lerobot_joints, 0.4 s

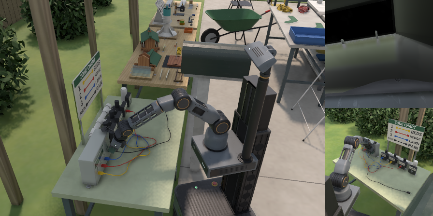R joints 0 45 76 -18 35 36, 693 -32 893, 43 -18 -89, -39 -92 0, 16. Torso joints 439. Base. Camera 753 1290 2061, -21 -80 -56, -97 25 2
{"j1.pos": -0.2, "j2.pos": 44.5, "j3.pos": 76.2, "j4.pos": -18.4, "j5.pos": 35.0, "j6.pos": 36.1, "grip.pos": 17, "t1.pos": 438.6, "forward.pos": 0.0, "left.pos": 0.0, "turn_left.pos": 0.0}

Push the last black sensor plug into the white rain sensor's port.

{"j1.pos": -0.4, "j2.pos": 43.2, "j3.pos": 77.5, "j4.pos": -18.5, "j5.pos": 35.1, "j6.pos": 36.4, "grip.pos": 29, "t1.pos": 438.7, "forward.pos": 0.0, "left.pos": 0.0, "turn_left.pos": 0.0}
